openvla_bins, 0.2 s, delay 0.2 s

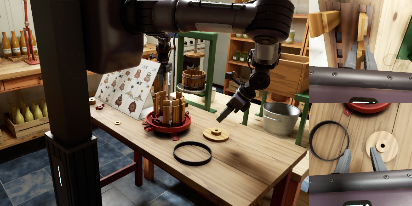R 265 54 1024, -50 67 56, 48 -32 82, 39. L 46 -116 1534, -1 92 38, 75 -25 61, 13. Base. Camera 564, 1 -93 -38

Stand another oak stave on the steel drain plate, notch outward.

128 128 128 128 128 128 92 134 118 108 127 118 123 1 128 128 128
